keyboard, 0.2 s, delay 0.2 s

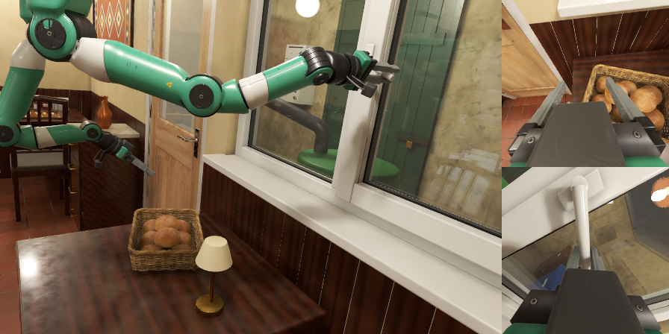R 338 -17 893, 85 -2 53, 26 -85 -45, 20. L -341 413 1276, 67 60 44, 55 0 -84, 80. Base. Camera 665, 3 27 96, 99 -11 0

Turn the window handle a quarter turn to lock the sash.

R> a5 f9 w8 i6 j4 x19
